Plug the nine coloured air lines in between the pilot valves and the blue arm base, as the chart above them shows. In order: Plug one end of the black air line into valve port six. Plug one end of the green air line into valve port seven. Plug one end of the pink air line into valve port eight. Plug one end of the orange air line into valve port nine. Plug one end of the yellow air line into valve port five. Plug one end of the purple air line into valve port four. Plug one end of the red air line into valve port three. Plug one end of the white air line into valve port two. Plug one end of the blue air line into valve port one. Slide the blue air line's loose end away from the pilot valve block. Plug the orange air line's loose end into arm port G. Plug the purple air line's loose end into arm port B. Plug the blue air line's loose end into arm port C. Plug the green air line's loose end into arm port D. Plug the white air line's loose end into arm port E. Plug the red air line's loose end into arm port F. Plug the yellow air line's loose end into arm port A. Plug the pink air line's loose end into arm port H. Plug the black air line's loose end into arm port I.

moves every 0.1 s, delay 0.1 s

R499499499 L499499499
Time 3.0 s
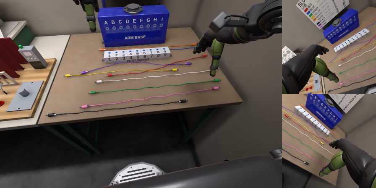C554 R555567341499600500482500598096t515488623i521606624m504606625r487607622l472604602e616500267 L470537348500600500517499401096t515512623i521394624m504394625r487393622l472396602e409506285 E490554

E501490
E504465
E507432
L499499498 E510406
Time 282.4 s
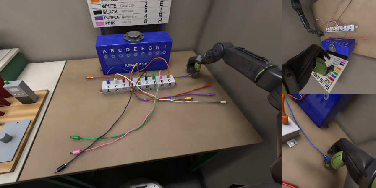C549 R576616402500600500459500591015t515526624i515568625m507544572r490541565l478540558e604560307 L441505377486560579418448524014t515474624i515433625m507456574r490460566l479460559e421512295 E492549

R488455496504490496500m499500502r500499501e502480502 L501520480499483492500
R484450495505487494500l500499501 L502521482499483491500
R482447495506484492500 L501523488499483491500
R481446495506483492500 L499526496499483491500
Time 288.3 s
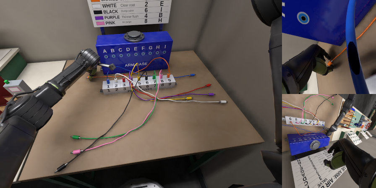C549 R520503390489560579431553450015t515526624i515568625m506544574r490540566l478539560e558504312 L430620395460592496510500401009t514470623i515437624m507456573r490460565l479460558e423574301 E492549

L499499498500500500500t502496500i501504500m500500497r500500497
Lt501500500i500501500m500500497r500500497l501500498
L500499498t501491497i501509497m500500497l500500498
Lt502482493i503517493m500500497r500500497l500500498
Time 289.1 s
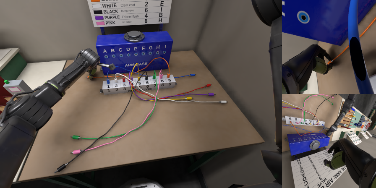C549 R520503390489560579432553450015t515526624i515568625m506544574r490540566l478539560e558504311 L430620395460592496511500401000t515464622i517442624m507456565r490459558l479460553e423574301 E492549

Lt502493498i501506498m500499498
Lt502492498i501508498r499499499l500499499
Lt502493498i501506498
Lt502491498i501508498r500499499
Lt502492498i501507498
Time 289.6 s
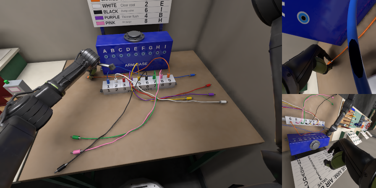C549 R520503390489560579431553450015t515526624i515568625m506544574r490540566l478539560e558504311 L430620395460592496510500401001t514465623i516442624m507455563r490458556l478458551e423574301 E492549

Lt500497499i500503499
Lt500501500i500499500r500501500
Lt500504500i500497500
Lt500504500i500496500
hold
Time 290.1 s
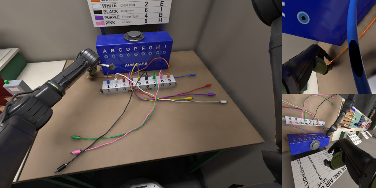C549 R520503390489560579431553450015t515526624i515568625m506544574r490540566l478539560e558504311 L430620395460592496511500401005t514467623i516440624m507455563r490459556l478458551e423574301 E492549

hold
hold
Lt501498501i499499501m499501512r500501510l501503509
hold
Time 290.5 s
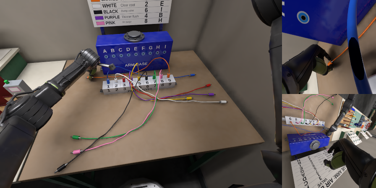C549 R520503390489560579432553450015t515526624i515568625m506544574r490540566l478539560e558504311 L430620395460592496511500401008t514469623i516438624m507455563r490459557l478458551e423574301 E492549

Li499500501
Lt501496501i500502501
hold
Lt501495500i501504500
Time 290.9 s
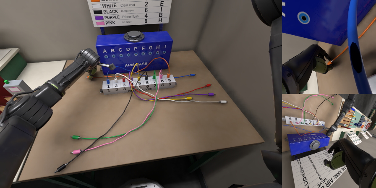C549 R520503390489560579431553450015t515526624i515568625m506544574r490540566l478539560e558504311 L430620395460592496510500401004t514467625i515439625m506456575r490460566l479461560e423574301 E492549

Lt501499500i501505500
Lt501494498i501505498
Lt502484494i502515494m500500497r500500498l500500498
L500500498t503473489i504524489r500500497
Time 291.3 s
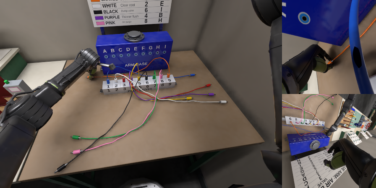C549 R520503390489560579431553450015t515526624i515568625m506544574r490540566l478539560e558504311 L430620395460592496510500401002t515465625i516441625m506456575r490460566l479461560e423574301 E492549

Lt504471487i505526488m500500497l501500497
Lm500500497r500500497l501499497
Lt504473488m500500497r500500497
Lt503480492i503519492m500500497r500500497l500500497
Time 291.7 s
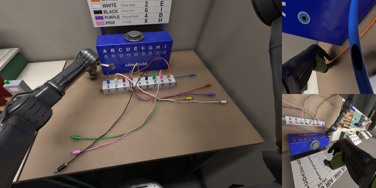C549 R520503390489560579432553450015t515526624i515568625m506544574r490540566l478539560e558504311 L430620395460592496511500401000t514463624i516441625m506456571r490460562l479461556e423574301 E492549

Lt504478491i504521491m500500497r500500497l500500498
Lt504474489i505525489m500500497l500500498
Lt504473488i504526488m500500497r500499497l500499498
L500500499t503479492i501521491
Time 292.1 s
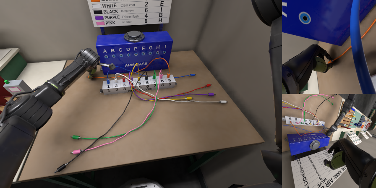C549 R520503390489560579432553450015t515526624i515568625m506544574r490540566l478539560e558504311 L430620395460592496511500401000t514463624i517442625m506456567r490460559l479461554e423574301 E492549

Lt502493498i503507498m500500501r500500501l500500501
Lt501501500i501499500m500500502
Lt501504500i498496500
Lt501505500i500494500
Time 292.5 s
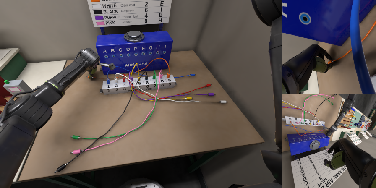C549 R520503390489560579431553450015t515526624i515568625m506544574r490540566l478539560e558504311 L430619395460592496510500401002t513465624i519441625m506456567r491460559l479460554e423574301 E492549

Lt502510500i499490500m500501503r500500502l500500502
Li497488501m500501505r500500504l500500503
Lt501505500i497489501m500501505l500500503
Lt500493500i496499500m500500504r499500505l500501504
